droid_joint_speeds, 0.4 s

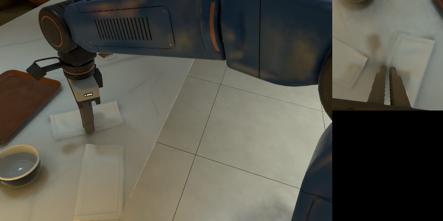R joints 62 6 103 0 70 116, 547 -583 770, 0 0 -100, 4 -100 0, 10. Camera 604 -80 1270, -36 -65 -67, -90 43 8

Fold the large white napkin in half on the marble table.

[0.03, -0.04, -0.01, 0.05, 0.03, -0.05, 0.85]
